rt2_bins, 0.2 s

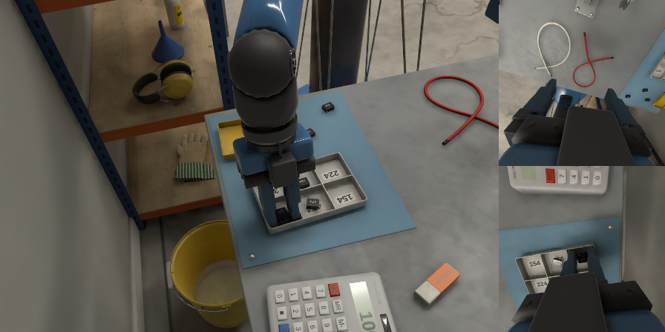R 625 -503 19, 24 -2 -97, -6 -100 0, 23. L 554 -98 197, 0 0 -100, 0 -100 0, 94. Camera 953 -629 528, -63 17 -76, 34 94 -8

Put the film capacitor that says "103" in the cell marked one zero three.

0 128 128 139 128 128 128 192 128 128 128 128 128 128 0
